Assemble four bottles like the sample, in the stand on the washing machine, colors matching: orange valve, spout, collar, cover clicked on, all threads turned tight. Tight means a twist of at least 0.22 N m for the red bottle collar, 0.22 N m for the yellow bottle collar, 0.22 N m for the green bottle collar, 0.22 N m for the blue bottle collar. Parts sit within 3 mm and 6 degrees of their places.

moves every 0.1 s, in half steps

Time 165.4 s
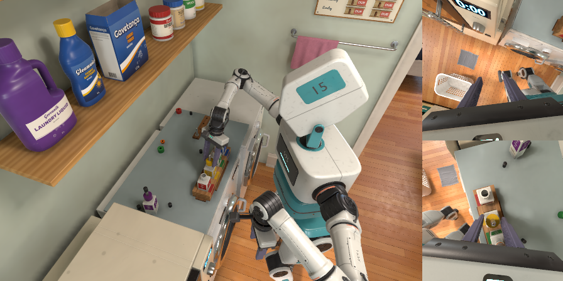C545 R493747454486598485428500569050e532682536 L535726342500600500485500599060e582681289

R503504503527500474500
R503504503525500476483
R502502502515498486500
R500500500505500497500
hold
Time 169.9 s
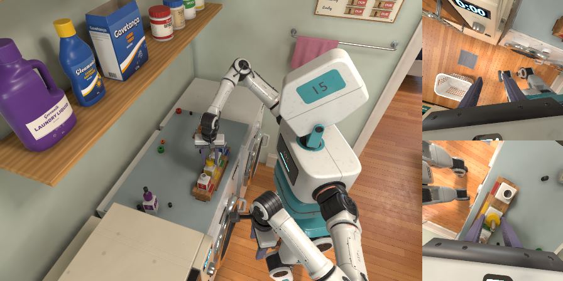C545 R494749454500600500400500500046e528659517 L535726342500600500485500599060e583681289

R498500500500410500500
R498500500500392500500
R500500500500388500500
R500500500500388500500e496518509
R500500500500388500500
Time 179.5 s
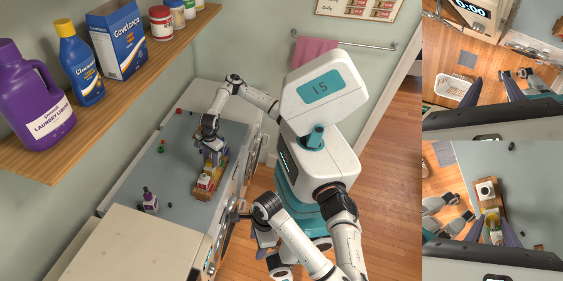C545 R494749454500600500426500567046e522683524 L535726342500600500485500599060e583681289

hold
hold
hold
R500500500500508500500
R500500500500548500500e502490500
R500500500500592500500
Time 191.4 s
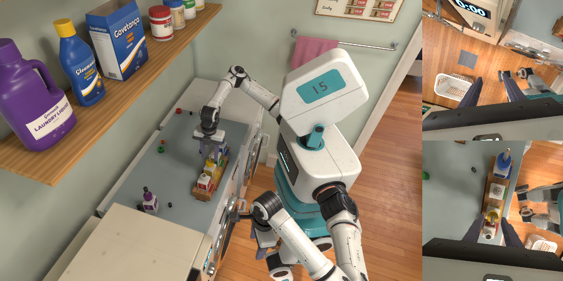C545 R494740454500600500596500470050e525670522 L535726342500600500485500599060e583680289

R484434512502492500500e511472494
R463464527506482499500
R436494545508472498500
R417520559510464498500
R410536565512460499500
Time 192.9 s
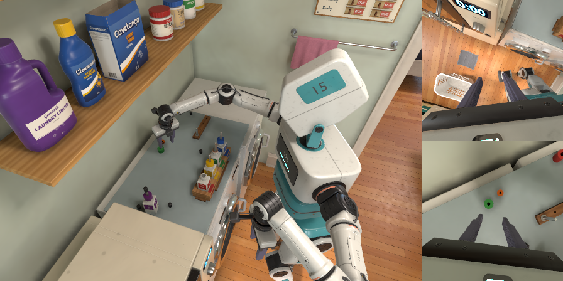C545 R432760498485597521579499562058e512688509 L535726342500600500485500599060e583681289

R439548538506474509500
R460536523504482507500
R478522511503490505500
R489510505
hold
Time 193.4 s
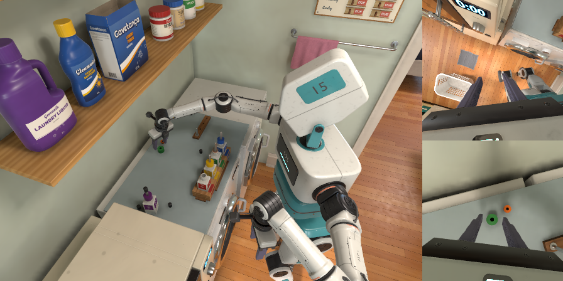C545 R422769504478595522569499573058e510695504 L535726342500600500485500599060e583681289

hold
hold
R500514500
R500530498
R500538498
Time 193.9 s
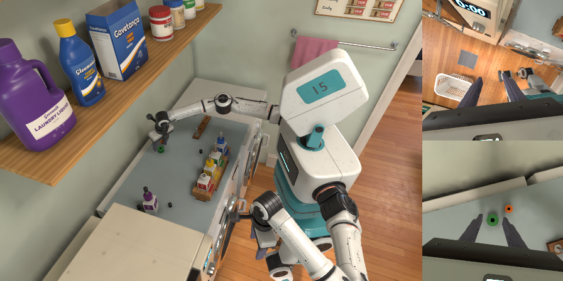C545 R422773504478595522569500572058e510697504 L535726342500600500485500599060e583681289

R500534500
R500526500
R500518500
R500510500
hold
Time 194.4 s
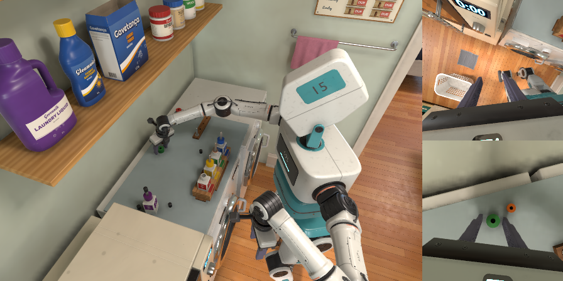C545 R422778504478595522569500572058e510700503 L535726342500600500485500599060e583681289

hold
R500498500500500498460
R500500500500500498460
R500500500500500500460
R500500500500500500460
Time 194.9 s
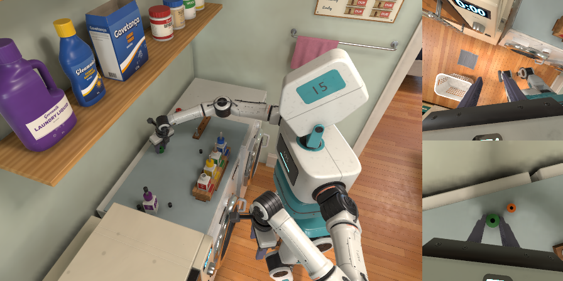C545 R422778504478595522569499572037e510700503 L535726342500600500485500599060e583681289

R500500500498500500463
hold
hold
hold
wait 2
R508476498502498500500
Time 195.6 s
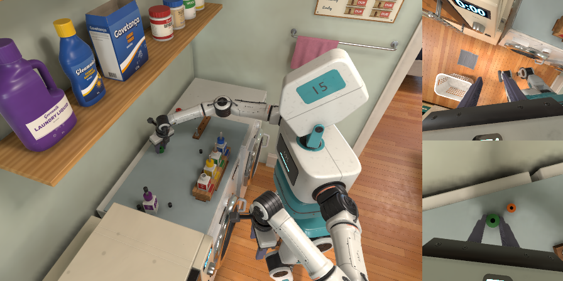C545 R422778504478595521569500573036e510700503 L535726342500600500485500599060e583681289

R517450494500494500500
R538436486500488500500
R557432479500480500500
R572430474500476498500
R583428468500472498500
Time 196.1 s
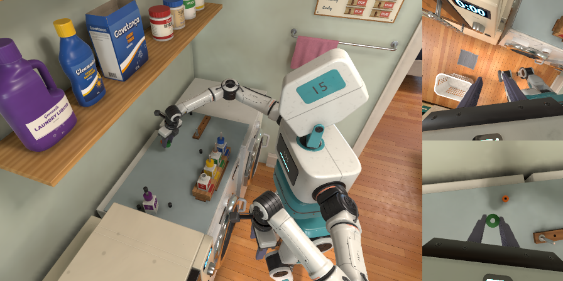C545 R436759498474595517555500583036e518687520 L535726342500600500485500599060e582681289

R589428466500468498500e553458564
R593432465499468496500e553464556
R594436463499468496500e549474547
R596436463500466498500
R598438462500466498500
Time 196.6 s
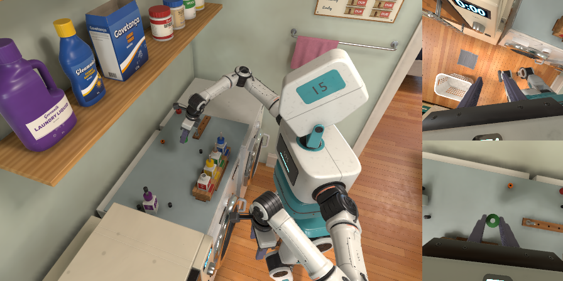C545 R462741488469595508527500596036e533679536 L535726342500600500485500599060e583681289

R600442462500466498500
R602448459501464496500
R604452459501464496500
R602462459500466498500e533492519
R594476463500466498500e528494516
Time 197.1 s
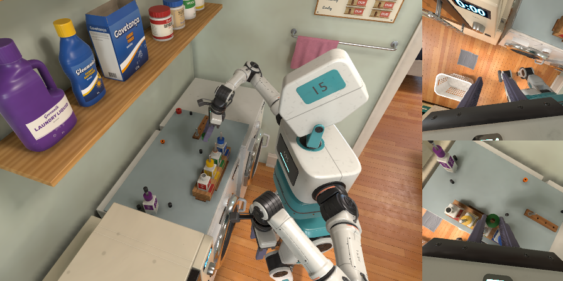C545 R490728477468595498494500600036e544677544 L535726342500600500485500599060e582681289

R576492471499472496500e519500512
R549506481499482496500
R526510488500490498500
hold
hold
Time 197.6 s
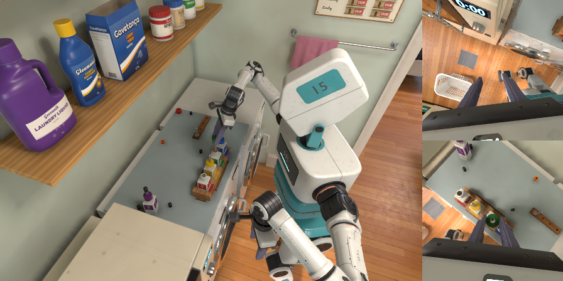C545 R500728473470595494482500598036e547678546 L535726342500600500485500599060e583680289

hold
R500500500
R500504500
R500520500
R500538500
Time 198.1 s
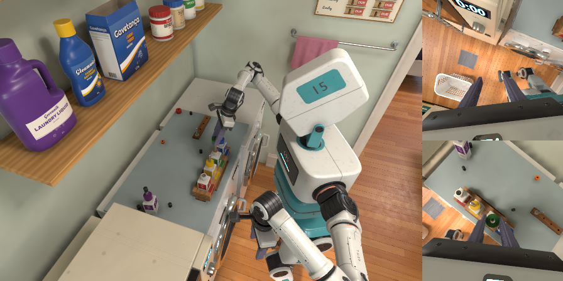C545 R500732473470595495482500598036e547679546 L535726342500600500485500599060e583680289

R500548500
R500550500
R500544500
R500534500
R500518500
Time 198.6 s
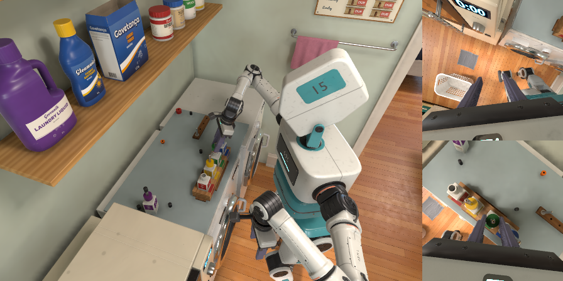C545 R500743473470595494482500598036e547683547 L535726342500600500485500599060e583680289

hold
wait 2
R500500500
R500502498
R500508498
R500512500
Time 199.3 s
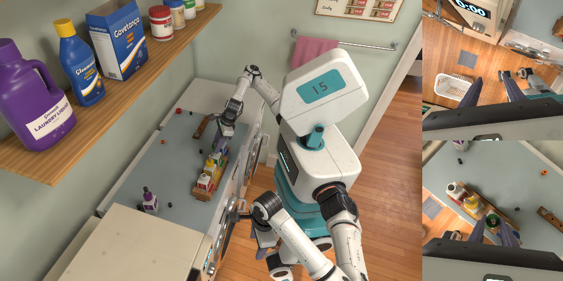C545 R500744473470595494482500598036e547684547 L535726342500600500485500599060e583680289

R500514500
R500512500
hold
hold
R500500500
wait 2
R500504500
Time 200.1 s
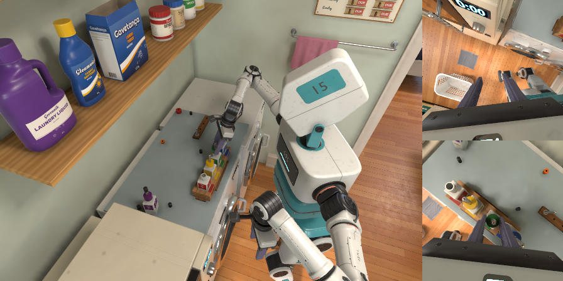C545 R500746473470595494482500598036e547685547 L535726342500600500485500599060e583680289

R500508500500500500514
hold
hold
hold
R500500500500500498500
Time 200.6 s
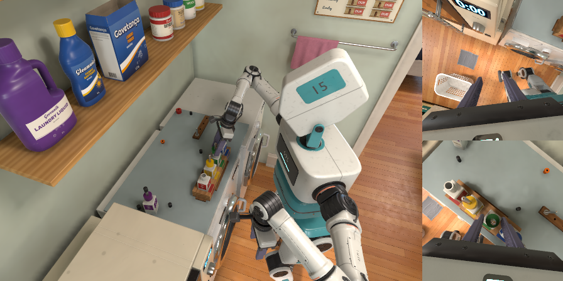C545 R500747473470595494482500598050e546685547 L535726342500600500485500599060e583681289

R500500502502500483500e484482485
R502500502507500468500
R504500499508500461500
R504502499506500462483
R502502500503500477500
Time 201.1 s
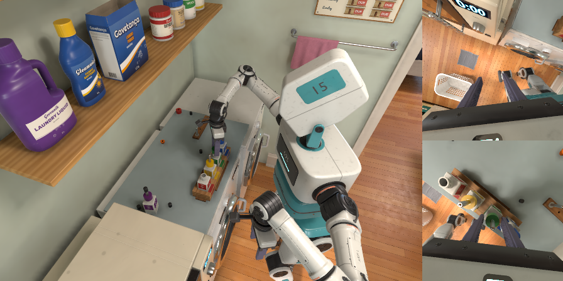C545 R500748473499600499482500598050e538680540 L535726342500600500485500599060e583681289

hold
hold
hold
hold
R500500502502508500500
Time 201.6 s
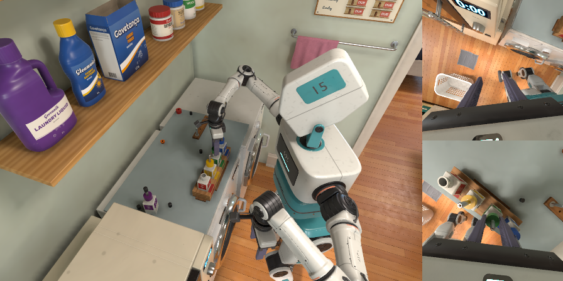C545 R501748473500600500482500598037e537680539 L535726342500600500485500599060e583681289

R500500502502546500500
R500500500500588500500e502494500
R500500500500606500500
R500500502500608500500e503488497
R500500502502608500500
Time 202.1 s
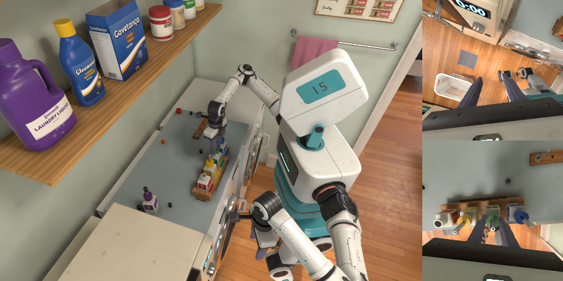C545 R501748473500600499563500577037e537678539 L535726342500600500485500599060e583681289

R500500500502610500500
R500500500502610500500
R500500502500608500500e503488497
R500500502500608500500
R500500502502610500500
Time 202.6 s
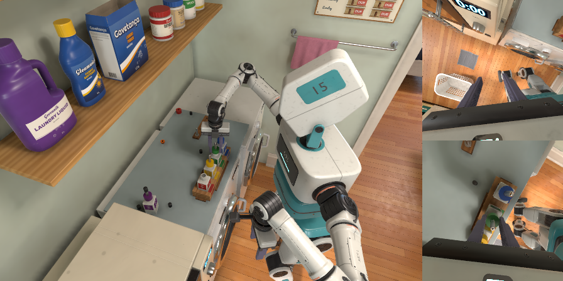C545 R501748473500600500600500494037e538676539 L535726342500600500485500599060e583681289

R500502500502610500500e499490496
R500502500500610500500
R500500500500608500500e503486497
R500500500500608500500
R500500500500610500500
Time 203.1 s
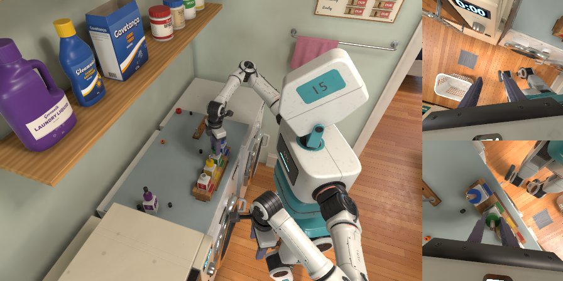C545 R501748473500600500535500406037e538673538 L535726342500600500485500599060e582681289

R500500500500610500500e503488495
R500500500502608500500
R500500500502608500500
R500500502500610500500e500504502
R500500502500610500500
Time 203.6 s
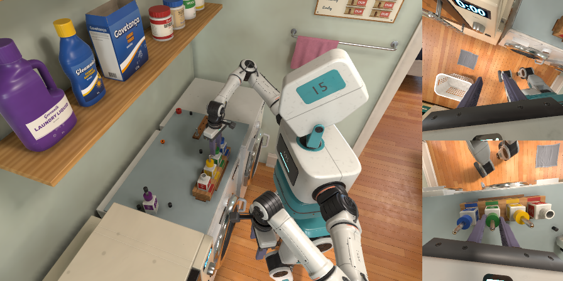C545 R501748473500600500445500417037e539671538 L535726342500600500485500599060e583681289

R500500500502610500500
R500500500502608500500
R500500500502608500500
R500500502502602500500e503484493
R500500502502564500500
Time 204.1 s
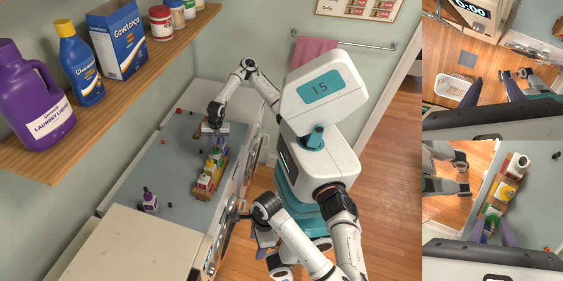C545 R501748474500600500400500510037e539669537 L535726342500600500485500599060e583681289

hold
R500500500500502500500
hold
R500500500500500500510
hold
hold
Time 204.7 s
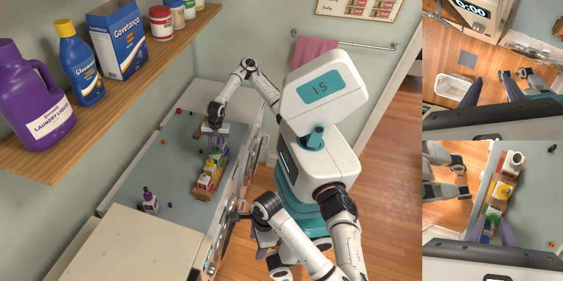C545 R501748473500600500401500513037e539669537 L535726342500600500485500599060e582681289

hold
hold
hold
R500500500500492500500
R500500500500452500500
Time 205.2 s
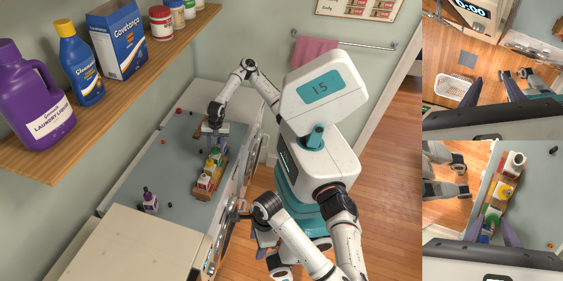C545 R501748473500600500400500506047e539669537 L535726342500600500485500599060e582681289

R500500500500410500500
R500500500500390500500e497510503
R500500500500386500500
R500500500500388500500
R500500500500388500500e499510504
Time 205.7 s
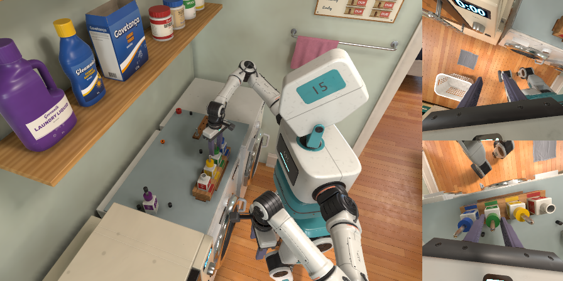C545 R501748473500600500445501417047e538673538 L535726342500600500485500599060e583681289

R500500500500388500500
R500500500500388500500
R500500500498386500500e501508504
R500500500500386500500
R500500500500388500500
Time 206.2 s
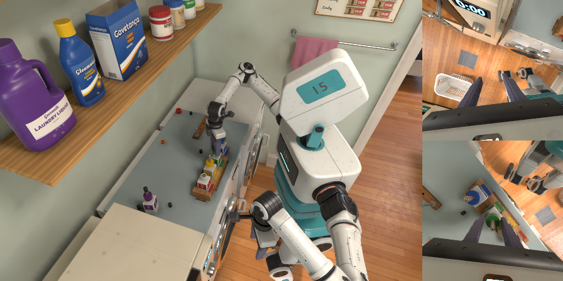C545 R501748473500600500548500412047e538675538 L535726342500600500485500599060e583681289

R500500500500388500500
R500500500500388500500e498506500
R500500500500386500500
R500500500500386500500
R500502500500388498500e498506500
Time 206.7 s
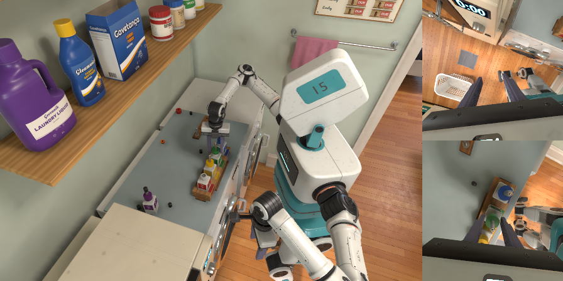C545 R501748474500600500600500502047e537678539 L535726342500600500485500599060e583681289

R500500500500388498500
R500500500500386500500
R500500500500386500500e498506502
R500500500500388500500
R500500500500388500500
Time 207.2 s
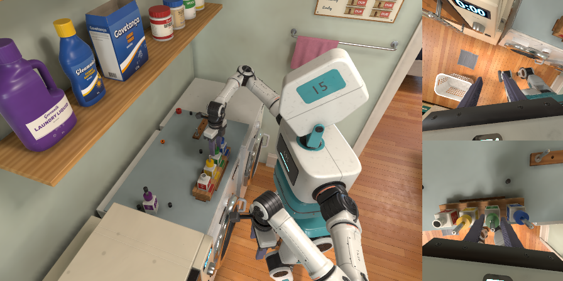C545 R501748473500600500554500584047e537680539 L535726342500600500485500599060e583680289

R500500500500388500500e500504502
R500500500500388500500
R500500500500386500500
R500500500500386500500
R500500500500396500486e500502502
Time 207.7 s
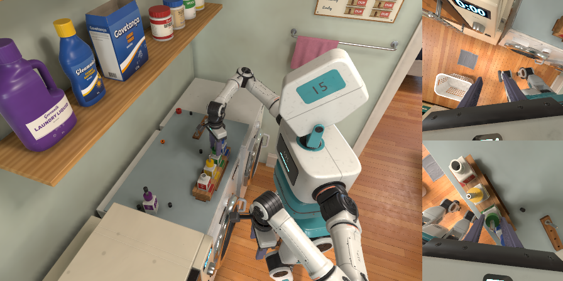C545 R501748473500600500443500582047e536683540 L535726342500600500485500599060e583681289

R500500500500436500500
R500500500500478500500
hold
R500500500500508500500
R500500500500550500500
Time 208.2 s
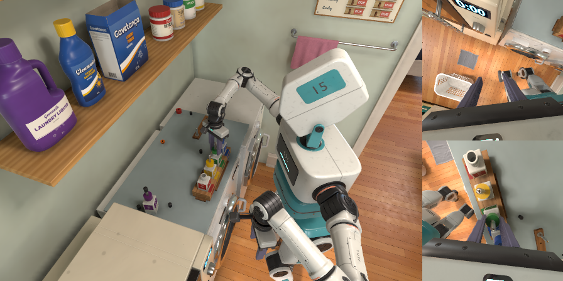C545 R501748473500600500434500575037e536682540 L535726342500600500485500599060e583681289

R500500500500594500500
R500500500500610500500e502490498
R500500500500614500500
R500500500500614500500
R500500500500614500500e502492498
